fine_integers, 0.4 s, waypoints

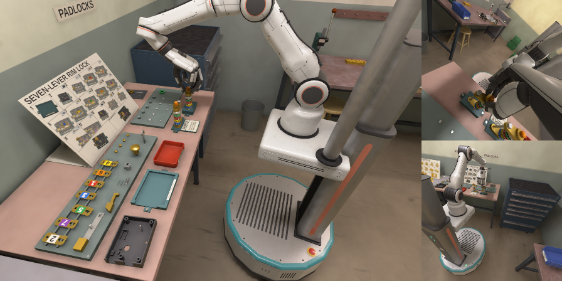R 577 -5 946, -2 0 -100, -92 -39 2, 19, tips 22 46 176, 33 85 177, 9 88 177, -14 58 81, -31 59 74. Base. Camera 148 850 1443, 26 -72 -65, -93 -36 3
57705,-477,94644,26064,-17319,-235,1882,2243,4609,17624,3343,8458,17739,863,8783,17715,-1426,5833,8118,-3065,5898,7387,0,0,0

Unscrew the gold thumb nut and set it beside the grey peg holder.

57537,-349,94682,30672,-5027,-28,376,2149,5544,17388,3261,8020,17600,858,8352,17549,-1424,6049,7974,-3046,5950,7215,0,-3,1
